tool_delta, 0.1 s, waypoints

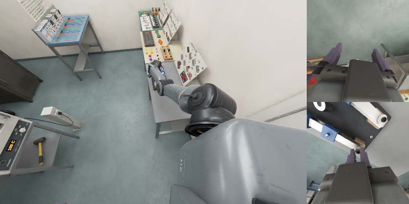R 30 808 715, 1 100 0, 79 0 -61, 18. L -469 703 -243, 0 100 0, 22 0 98, 94. Base. Head -77 60. Camera 1755, 0 87 50, 100 0 0

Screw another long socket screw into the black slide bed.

R499500501500500442500 B500499500 E500500
